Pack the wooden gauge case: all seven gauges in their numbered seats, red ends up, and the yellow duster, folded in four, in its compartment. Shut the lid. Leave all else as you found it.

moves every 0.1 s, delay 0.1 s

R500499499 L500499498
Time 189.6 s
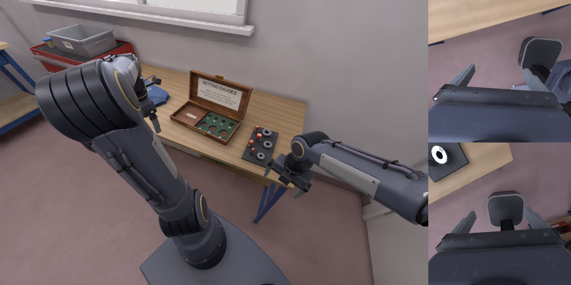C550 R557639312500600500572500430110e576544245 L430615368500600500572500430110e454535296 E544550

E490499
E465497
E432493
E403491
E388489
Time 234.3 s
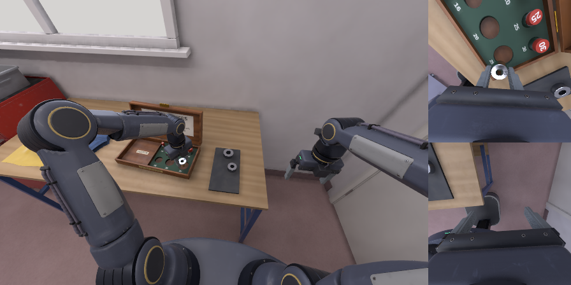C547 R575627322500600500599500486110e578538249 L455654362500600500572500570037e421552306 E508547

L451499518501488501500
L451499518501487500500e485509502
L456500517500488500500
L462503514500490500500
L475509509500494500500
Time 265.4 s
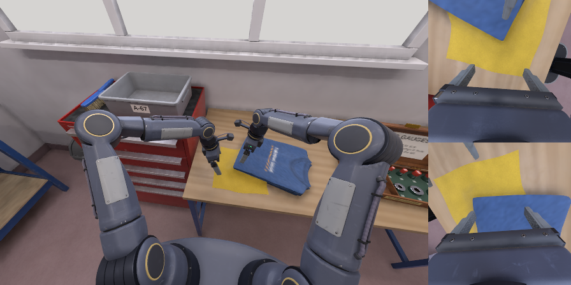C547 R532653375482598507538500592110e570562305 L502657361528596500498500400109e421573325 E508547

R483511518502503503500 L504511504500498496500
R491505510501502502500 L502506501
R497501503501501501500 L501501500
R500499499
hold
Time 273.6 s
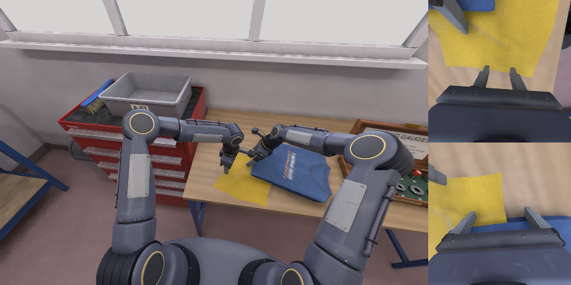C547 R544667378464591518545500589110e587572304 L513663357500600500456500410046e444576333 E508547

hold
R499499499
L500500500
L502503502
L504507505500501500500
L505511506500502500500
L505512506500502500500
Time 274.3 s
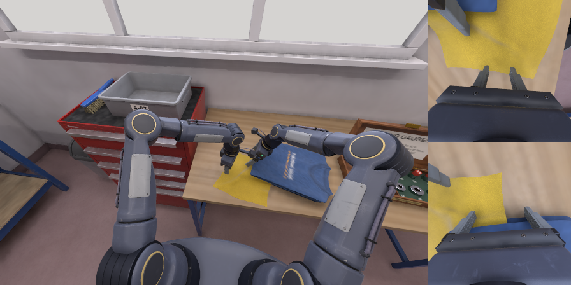C547 R544667378464591518545500589110e587572305 L514665358500600500456500410046e445578334 E508547

L504511504500502499500
L502509502
L500508500
L500507500500500500460
L500505499500500500460
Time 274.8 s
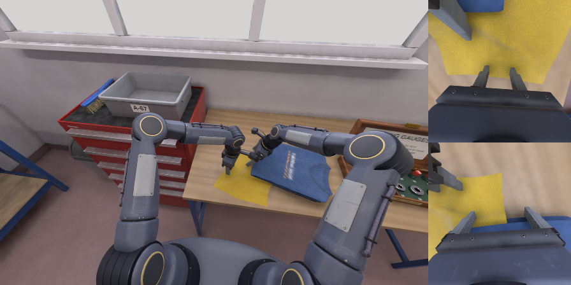C547 R544667378464591518545500589110e587572304 L516670360500600500453500412046e447582336 E508547

L500502499501500500460
L499502499
L499502499500500500490
L499502500500500500490
L499502500500500500494
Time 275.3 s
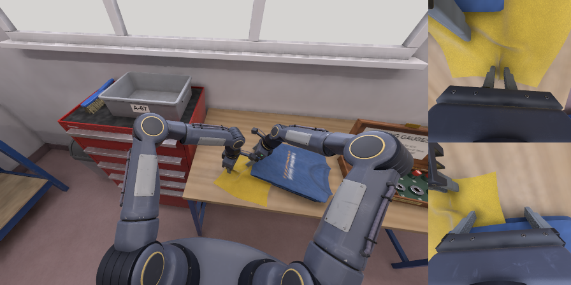C547 R544667378464591518545500589110e587572305 L516671360500600500453500412005e448582336 E508547

hold
L499502498500500500491
L499502498500500500490
L499502499500500500490
L499502499500500500495
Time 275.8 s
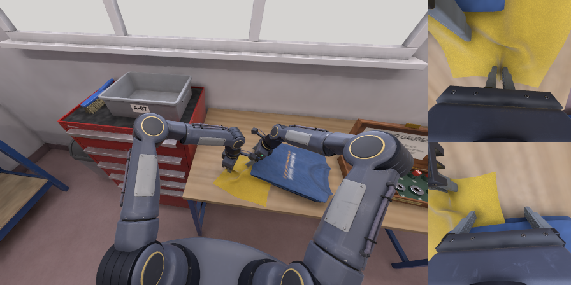C547 R544667378464591518545500589110e587572305 L516671360500600501453501412005e448582336 E508547

hold
hold
hold
hold
hold
L492500499500498500500e492502501
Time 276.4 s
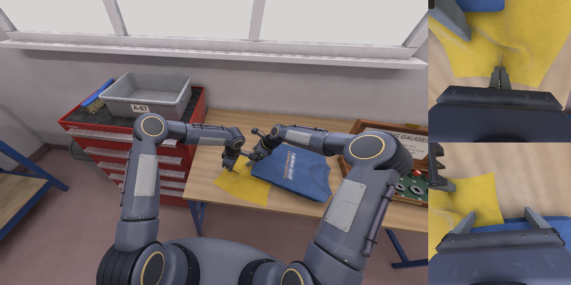C547 R544667378464591518545500589110e587572305 L516671360500600501453501412002e448582336 E508547

L484498498500495500500
L477497498499493500500
L475497498499493500500
L473499498500493500500
L472499498500492500500
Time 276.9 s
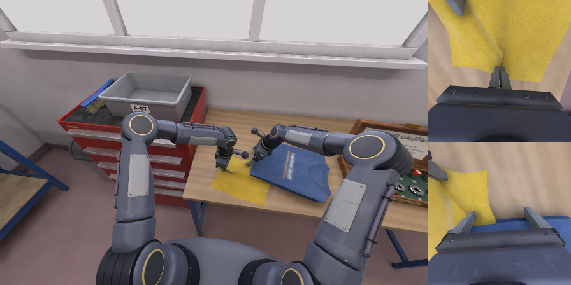C547 R544668378463591518545500589110e587572305 L507671360501600500462500408002e441580335 E508547

L472499499500492500500
L473500499500492501500
L473500498500492501500
L473499498500492501500e481496493
L473499499500492500500
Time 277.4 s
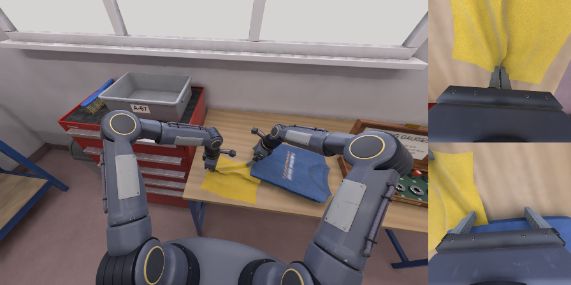C547 R544668378463591518545500589110e587572305 L493671360500600500475500403002e431576330 E508547

L472500499500492500500
L476500498500493500500
L479499498500494501500
L487499499
hold
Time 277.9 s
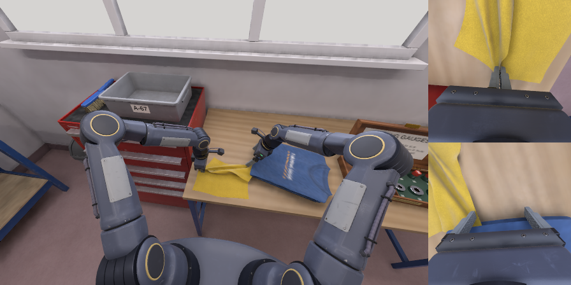C547 R544668378464591518545500589110e587572305 L480671359500600501488501401002e422573326 E508547

hold
L500500499500499500500
hold
L500499499
R499498498500500500460
R493492495500500500460
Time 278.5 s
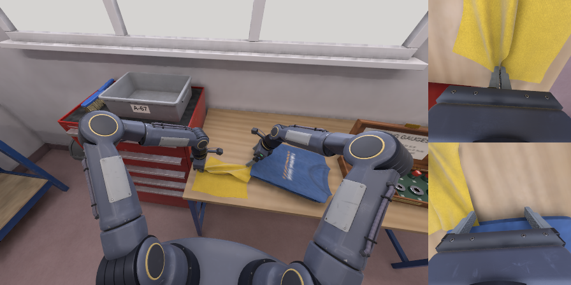C547 R544668378464591518545500589110e587572305 L480671359500600500488500401002e421573325 E508547

R486486492500499499460
R486489488498494492460
R488496485496489485460
R489501483494486481473
R490502482493485480500
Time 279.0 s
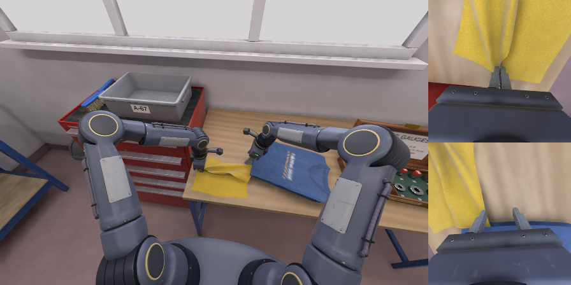C547 R538664373475596511535498594051e580566304 L480671359500600500488500401002e421572325 E508547

R492502483494486481500
R494503486495488484500
R496507490497493491500
R497512494499497496500
R498516496
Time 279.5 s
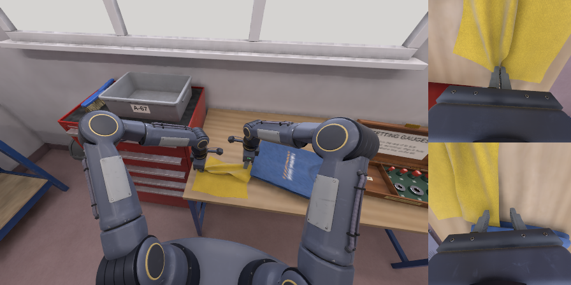C547 R535667366499600500516500599046e566564308 L480671359500600500488500401002e422572325 E508547

R497515497
R496509504500498500500
R495503511500495500500
R494501515500493500500
R494501515500493501500
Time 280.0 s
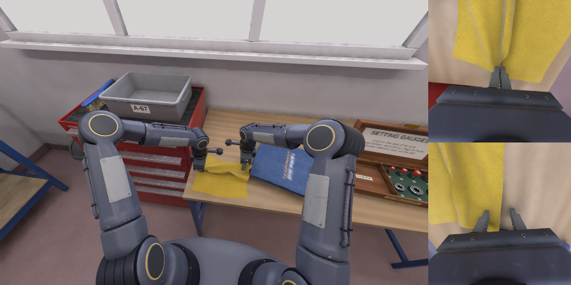C547 R533672369501600500511500599046e563568312 L480671359500600500488500401002e421572326 E508547

R494501516501493501500
R494501516501493500500
R494501516501493500500
R494501516501493500500
R494501516501493501500
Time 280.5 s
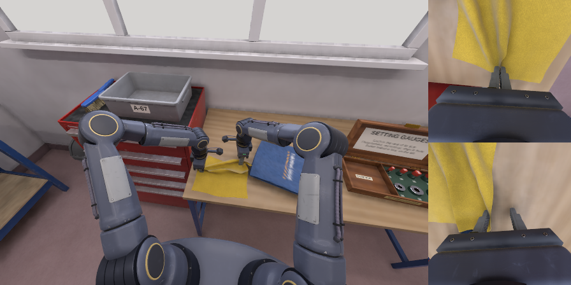C547 R530672377500600499498501600046e561574316 L480671359500600500488500401002e422573326 E508547

R494499513501494500500
R497491506501498500500
R499482497501503500500
R500480480501507501500
R501484465500510500500
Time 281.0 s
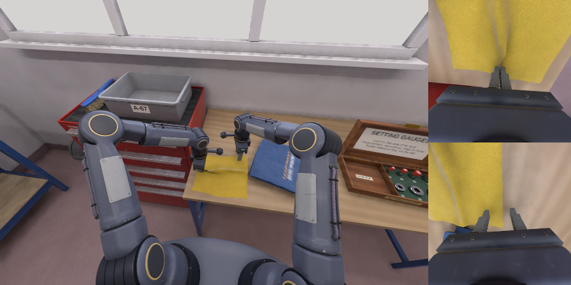C547 R528667380500600500495500600046e559575317 L480671359500600500488500401002e421572325 E508547

R502489455500511500500
R502492452500511500500
R502494459500510500500
R501495470499507500500
R500497483499504500500
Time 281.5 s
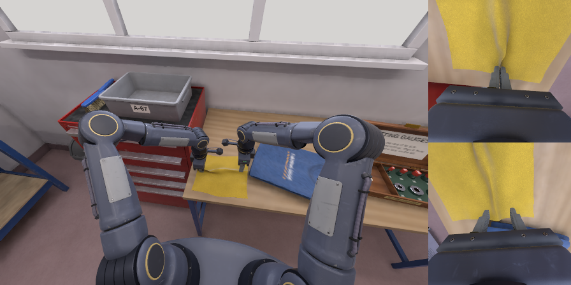C547 R529663359500600501514499599046e563560305 L480671359500600500488500401002e421572326 E508547

hold
hold
hold
hold
R501504496500499500500
R501510493
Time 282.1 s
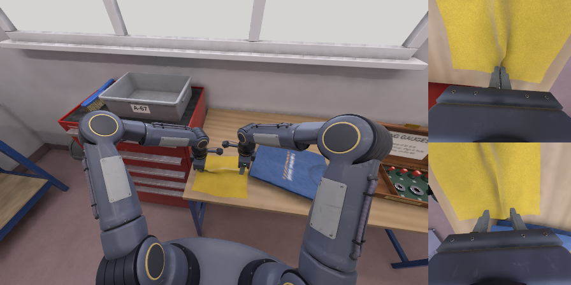C547 R529662356500600500516500599046e563558303 L480671359500600500488500401002e421573326 E508547

R501513491500499500500
R501512493
R501511494500499500500
R500510497
R500509499
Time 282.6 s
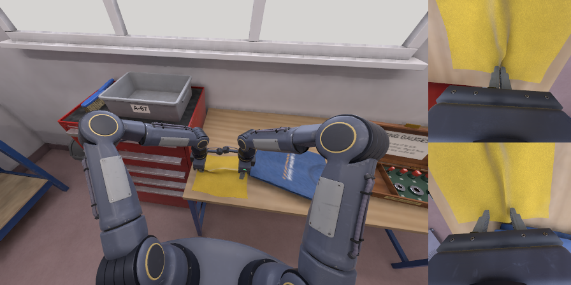C547 R529668353500600500514500599046e563559304 L480671359500600500488500401002e421572326 E508547

R500508499500500500460
R500505499501500500460
R500502499501500500460
hold
R501502499500500501490
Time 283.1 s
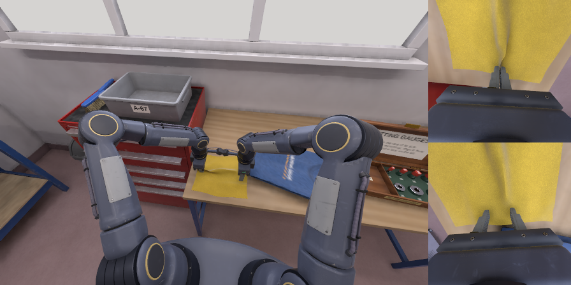C547 R529672353500600500514500599041e562560306 L480671359500600500488500401002e421572326 E508547

R501502499500500500490
R501502499500500500494
R500502499500500500493
R500502498500500500490
R500502498500500500490
